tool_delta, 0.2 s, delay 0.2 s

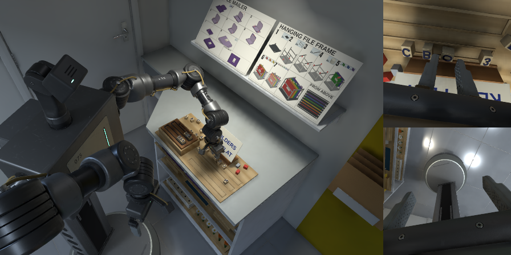R -110 789 372, 0 100 0, -33 0 -94, 110. L 162 1164 888, 18 98 11, -53 0 85, 28. Camera 1223, 2 73 68, 100 -3 0

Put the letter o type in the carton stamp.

R500500500 L506501525500500501500
